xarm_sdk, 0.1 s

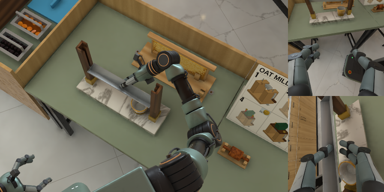R 540 -297 151, 25 69 -67, 36 -71 -60, 17, tips 0 -17 145, 12 17 147, -12 16 146. L 363 138 196, 24 -75 -62, -96 -27 -4, 86, tips 0 52 145, 12 -51 147, -12 -50 147. Base. Camera -10 -87 1365, 35 -19 -92, -48 -88 0
right.set_servo_cartesian([539.9, -296.7, 150.7, -138.3, -25.5, 5.9])
right.set_gripper_position(111)
right.move_thumb(0.0, -17.3, 145.0)
right.move_index(11.5, 16.5, 146.7)
right.move_middle(-11.5, 16.2, 146.2)
left.set_servo_cartesian([363.0, 137.9, 196.1, -176.6, -51.4, -76.8])
left.set_gripper_position(579)
left.move_thumb(0.0, 52.5, 145.3)
left.move_index(11.5, -50.6, 146.6)
left.move_middle(-11.5, -50.5, 146.6)
base.move(0.0, 0.0, 0.0)

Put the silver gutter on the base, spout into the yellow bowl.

right.set_servo_cartesian([539.9, -296.4, 150.8, -138.3, -25.5, 5.9])
right.set_gripper_position(127)
right.move_thumb(0.0, -18.6, 145.2)
right.move_index(11.5, 16.7, 146.7)
right.move_middle(-11.5, 16.4, 146.2)
left.set_servo_cartesian([363.0, 137.9, 196.1, -176.7, -51.4, -76.7])
left.set_gripper_position(580)
left.move_thumb(0.0, 52.3, 145.3)
left.move_index(11.5, -50.9, 146.6)
left.move_middle(-11.5, -50.8, 146.6)
base.move(0.1, 0.1, 0.0)
